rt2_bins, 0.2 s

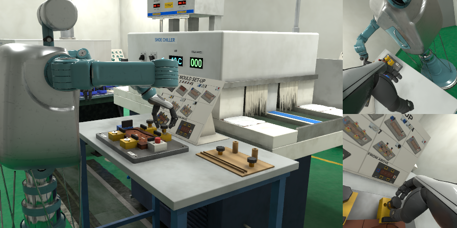R 479 -160 87, 1 0 -100, 86 -50 0, 36, tips 14 21 124, 24 73 125, 6 72 125. L 315 321 153, 0 0 -100, 18 98 0, 64, tips 15 -7 124, 21 -87 126, 4 -86 125. Base. Camera -230 -1279 442, 54 81 -23, 83 -55 1

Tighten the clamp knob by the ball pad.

0 128 128 128 129 129 151 153 128 128 128 128 128 128 129 128 128 128 128 128 128 128 128 83 128 128 128 128 128 128 128 128 128 128 128 128
